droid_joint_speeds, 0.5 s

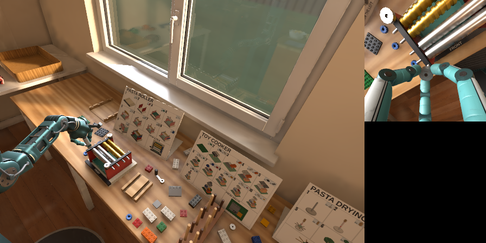R joints -48 -5 94 -12 -40 -164, 343 267 159, 13 11 -99, -78 -61 -17, 20, tips 0 -17 152, 17 10 152, -16 9 152. Torso joints 833. Base. Camera 286 -519 918, 49 59 -64, 82 -56 10

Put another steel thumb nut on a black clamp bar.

[-0.01, 0.02, -0.10, -0.06, 0.08, 0.06, 0.97, 0.000, 0.000, 0.000, 0.002, 0.000, 0.000, 0.000, 0.000, 0.000, 0.000, 0.000, 0.000, 0.000]
